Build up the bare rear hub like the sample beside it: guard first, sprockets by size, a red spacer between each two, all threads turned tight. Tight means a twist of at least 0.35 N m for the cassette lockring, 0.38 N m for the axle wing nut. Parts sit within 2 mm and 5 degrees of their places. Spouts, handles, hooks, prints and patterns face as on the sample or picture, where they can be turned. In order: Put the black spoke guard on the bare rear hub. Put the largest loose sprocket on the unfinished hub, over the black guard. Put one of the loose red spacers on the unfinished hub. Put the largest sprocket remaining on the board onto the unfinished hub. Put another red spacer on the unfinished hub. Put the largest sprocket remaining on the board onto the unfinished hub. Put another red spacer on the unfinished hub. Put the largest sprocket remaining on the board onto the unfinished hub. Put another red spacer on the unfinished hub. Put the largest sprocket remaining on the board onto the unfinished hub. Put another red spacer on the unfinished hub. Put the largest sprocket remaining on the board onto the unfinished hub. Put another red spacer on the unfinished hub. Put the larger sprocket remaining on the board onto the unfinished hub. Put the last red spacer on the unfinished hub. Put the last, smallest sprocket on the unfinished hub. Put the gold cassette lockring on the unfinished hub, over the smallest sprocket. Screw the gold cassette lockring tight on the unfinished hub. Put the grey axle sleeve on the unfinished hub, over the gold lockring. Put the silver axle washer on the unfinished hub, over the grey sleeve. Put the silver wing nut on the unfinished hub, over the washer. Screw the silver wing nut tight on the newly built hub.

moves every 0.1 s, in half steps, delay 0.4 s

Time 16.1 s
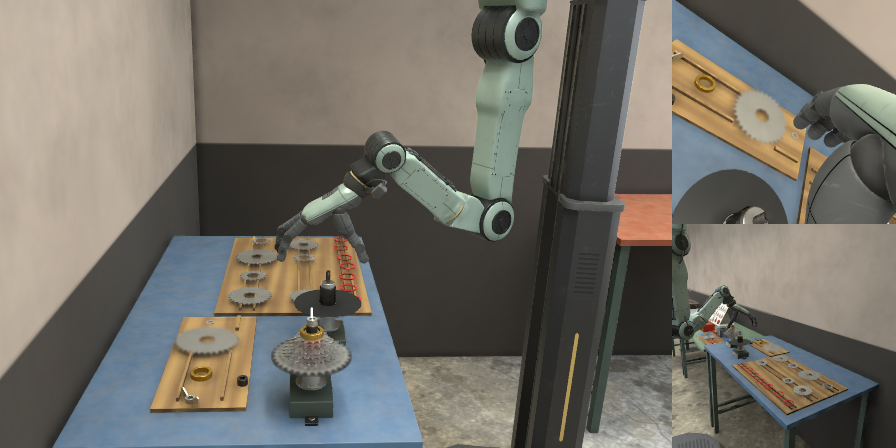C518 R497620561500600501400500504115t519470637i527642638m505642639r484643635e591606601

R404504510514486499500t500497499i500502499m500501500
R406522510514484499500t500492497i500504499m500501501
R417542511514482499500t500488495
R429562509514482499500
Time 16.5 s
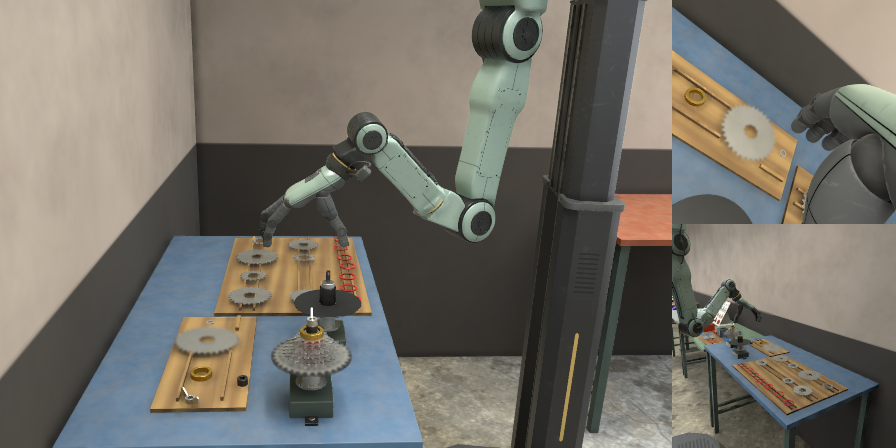C518 R483611563502600507400503496115t519478641i527637641m505639641r484640637e572604593

R442578506514484499500
R458588502512484499500
R472596501512484501500
R482600500512486501500
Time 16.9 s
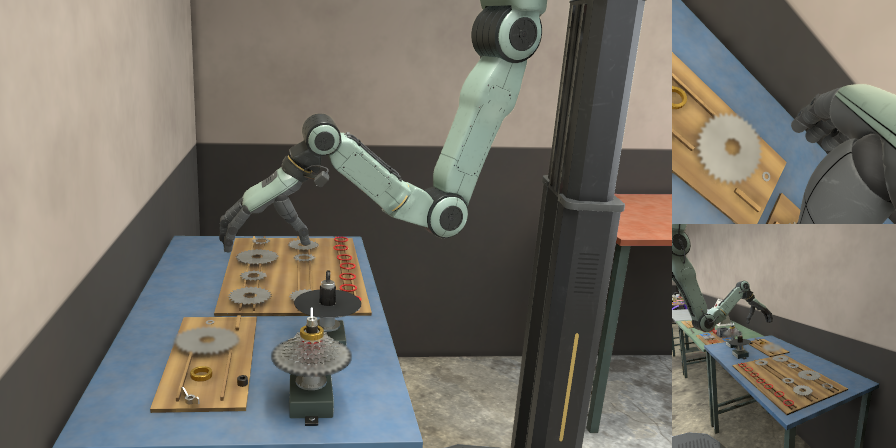C518 R465615565504599517401506485115t520474640i527639640m505640641r484640637e561601590

R490596499510488501500
R496588498506488501500
R500576498504492502500
R502558498
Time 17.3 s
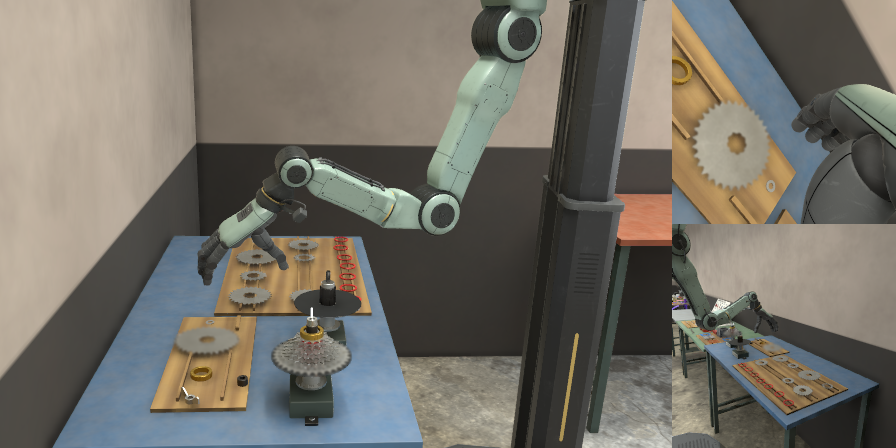C518 R455634567504596527404511474115t520473639i527639640m505640642r484640637e558600590

R504538498
hold
R502504500
hold
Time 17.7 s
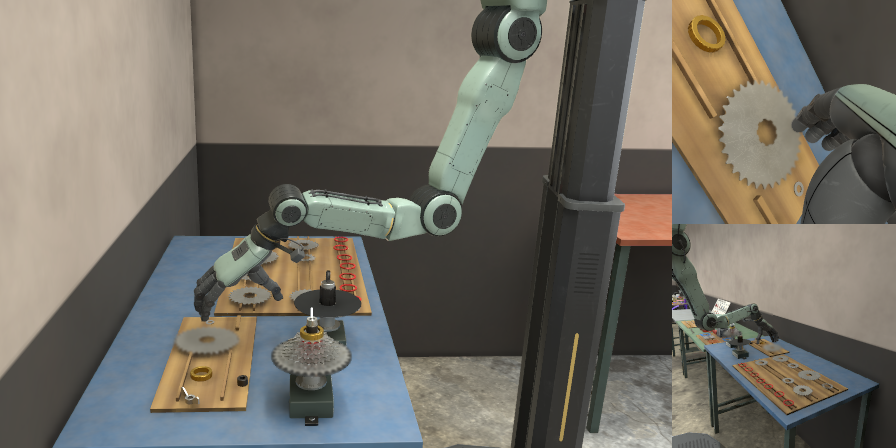C518 R453655567502594534407514467115t520473639i527639641m505640642r484640637e559600590

hold
R500512498
R500524498
R500526498
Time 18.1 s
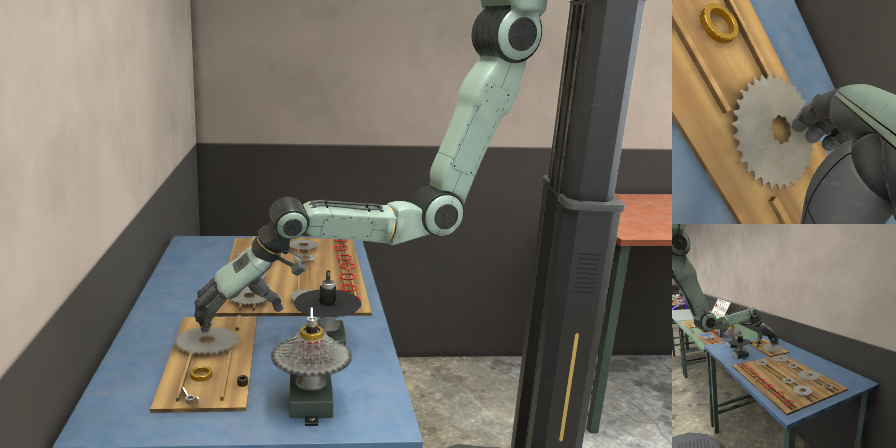C518 R453658567501594533407513467115t520473639i527639641m505640642r484640637e560600590

R498520496
R491510489
R484504484
R482502480500500498500
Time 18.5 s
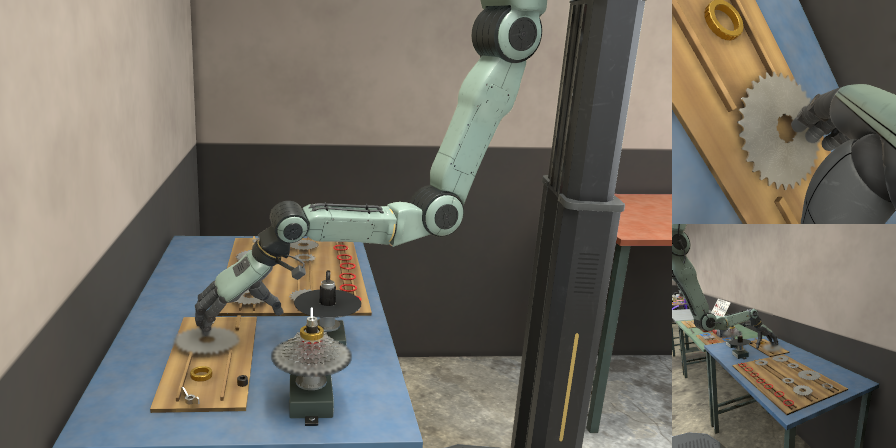C518 R453661567501594533407513467115t520473639i527639641m505640642r484640637e560600590

R480502478
R480504478m501501499
R482504478
R482502480i501501500m502501500
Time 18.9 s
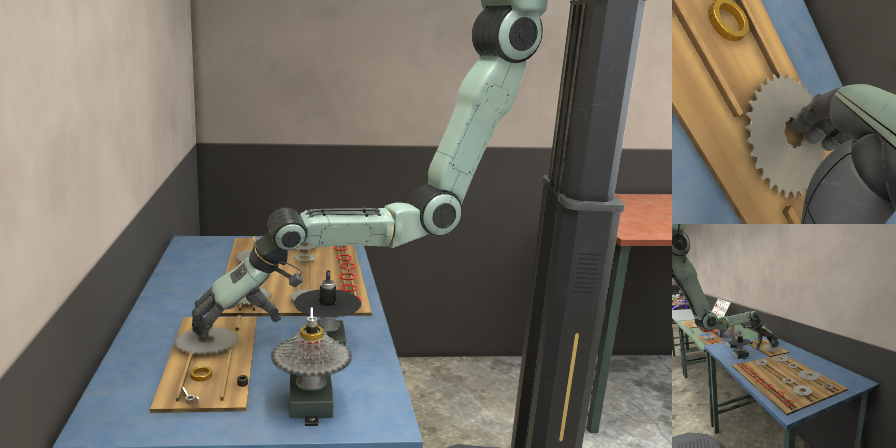C518 R451663565501594533406512467115t520473639i527639641m504639642r484640637e558599589

R482500480
R491490489
R498478498498500498500
R488472501492506501500
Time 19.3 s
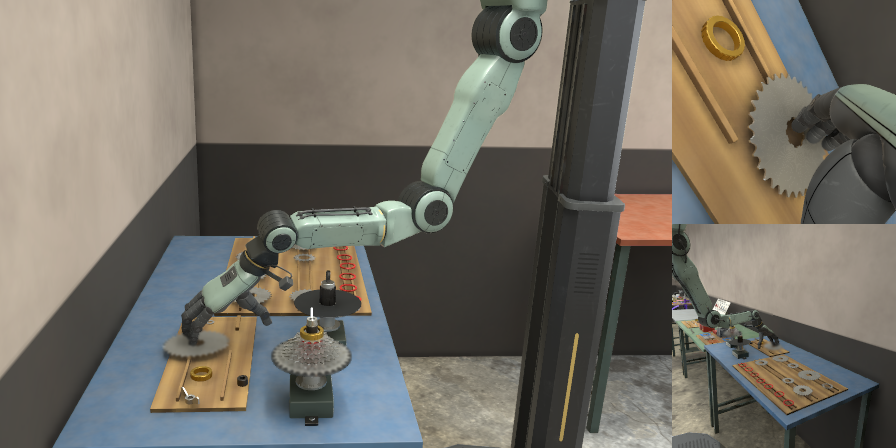C518 R447663560501594533406513467115t520473639i527639641m504639641r484640637e553597586

R476476498484512504500m499500500
R469486493478516502500
R465498492476518502500
R465502494476518504500m500499500
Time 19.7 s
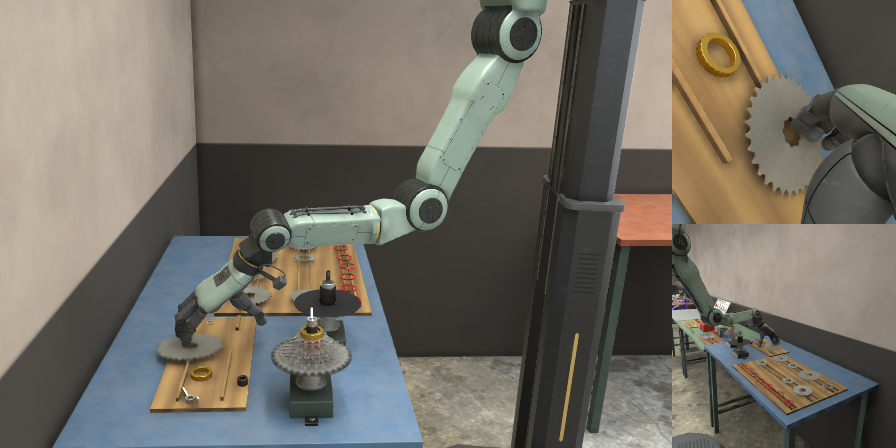C518 R445661557502594533406513467115t520473639i528640641m506640641r484640637e550596585

R469506493476518504500
R469506493476518504500
R469510493476518504500
R471518493478518504500
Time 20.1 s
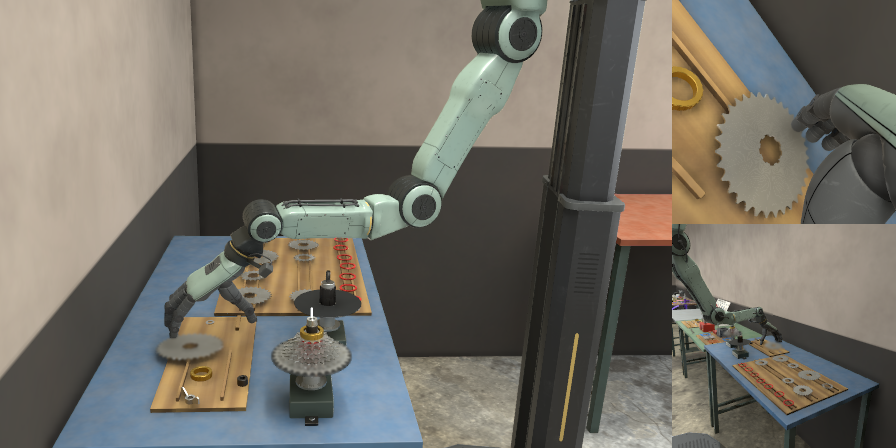C518 R437658555503599516403506478115t520473639i528640641m505640641r484640637e545593585

R473520495480514504500
R484512498488508503500
hold
hold
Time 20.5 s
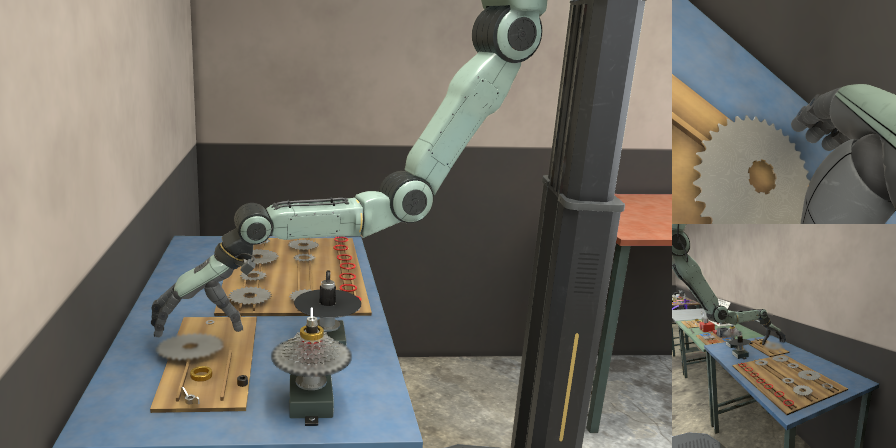C518 R430660553501600498400501492115t520473639i528640641m505639641r484640637e540591586

hold
R502512500500506500500
R502524500500512500500
R500524498500510500500
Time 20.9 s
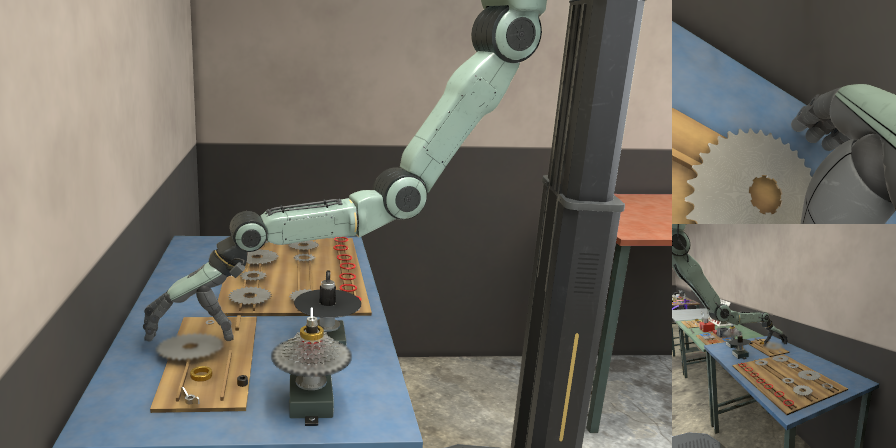C518 R427662552499600490400499497115t520473639i528640641m505639641r484640637e539590586

R498516498
R494510501
R492506501
R494504501
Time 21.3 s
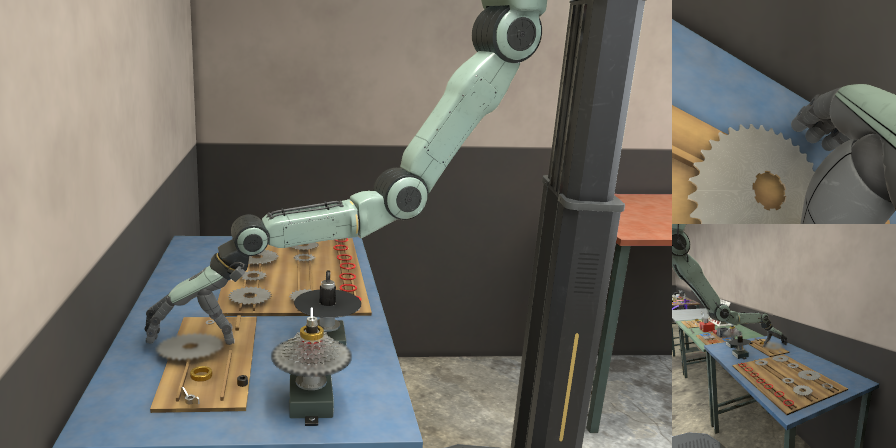C518 R428665552499600490400499502115t520473639i528640641m505639641r484640637e539590586

hold
Rt499501501
hold
Ri500497502
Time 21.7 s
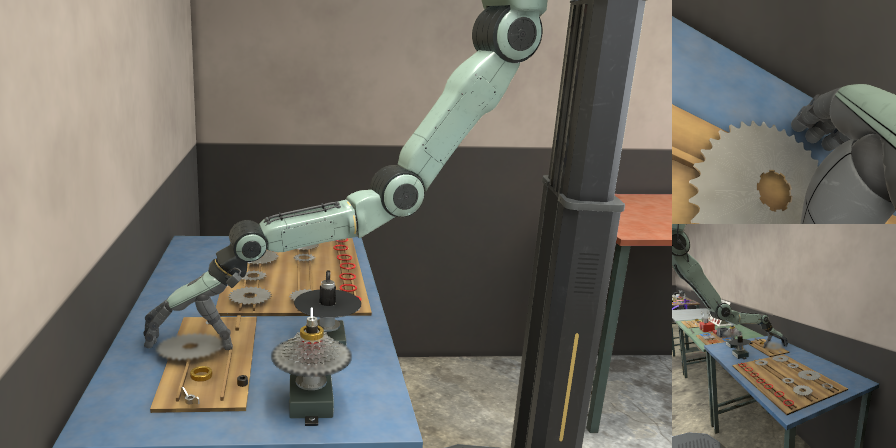C518 R426667552499600490400500503115t520472639i528640641m505639641r484640637e536588585

Ri501493503
hold
Ri503493503
Ri504493502
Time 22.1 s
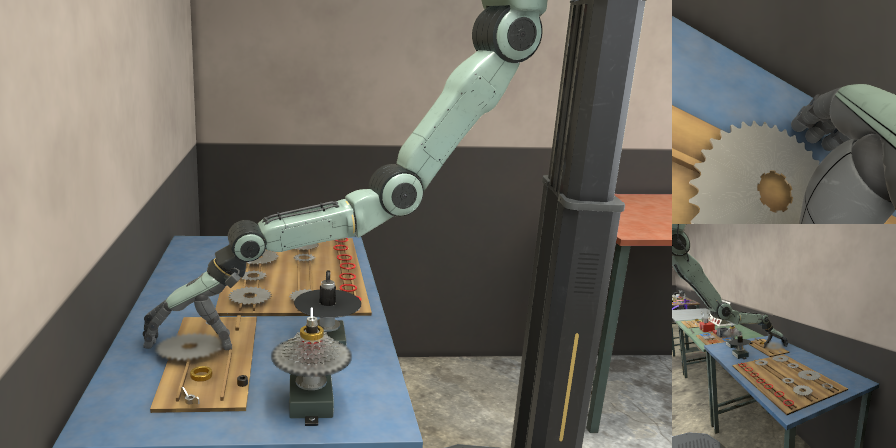C518 R426667551499600490400500503115t520472639i528640641m505639641r484640637e536588585

Ri503493502
Ri503493502
Ri503493502
Ri503493502
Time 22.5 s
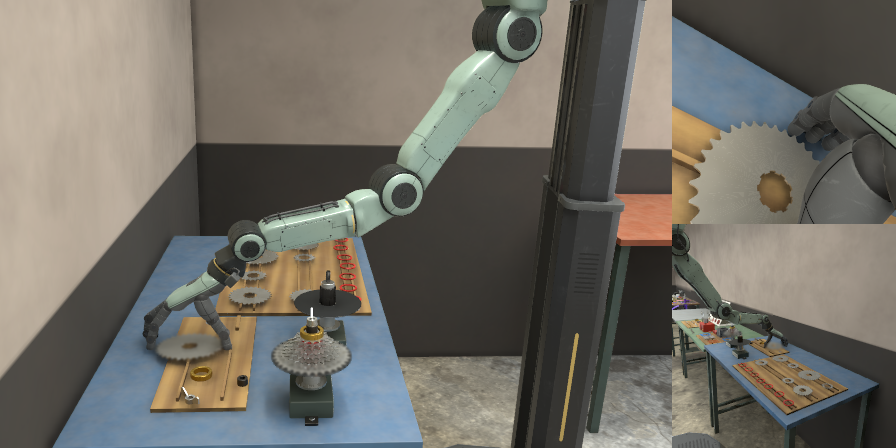C518 R426667551499600490400500503115t520472639i529632644m505639641r484640637e536588585

Ri503493502
Ri503492502
Ri503492502
hold
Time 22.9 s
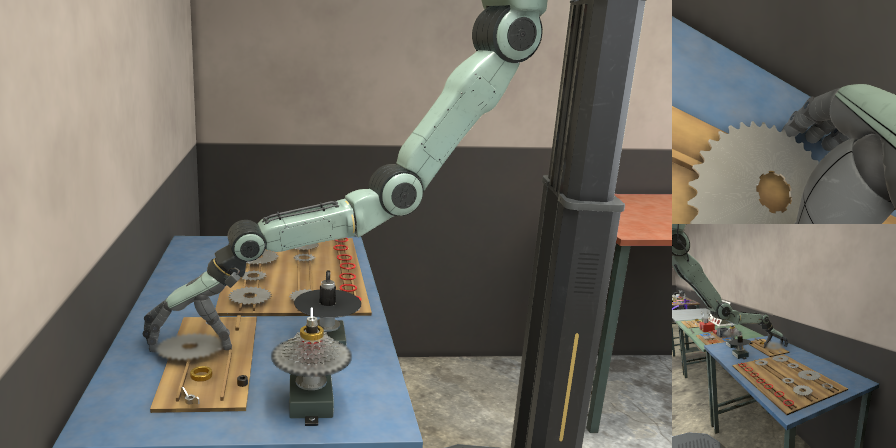C518 R426667552500600490400500504115t520472640i534626646m505639641r484640637e536588585

hold
hold
hold
R500500502
